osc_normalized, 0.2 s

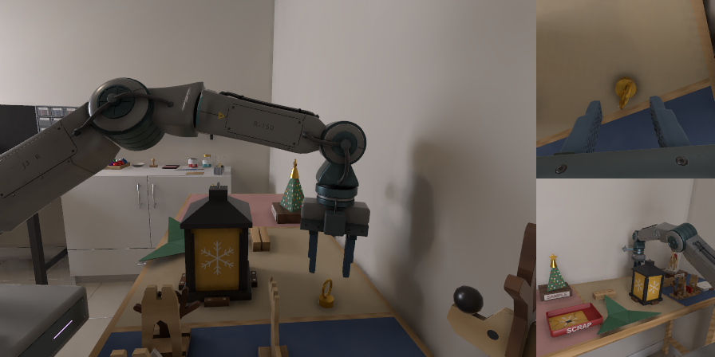R 696 98 74, -1 -1 -100, 98 -19 -1, 48. Camera 579 -365 327, 0 98 -20, 100 0 3

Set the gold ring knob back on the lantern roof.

[0.000, -0.005, -0.027, 0.000, 0.000, 0.000, 0.12]
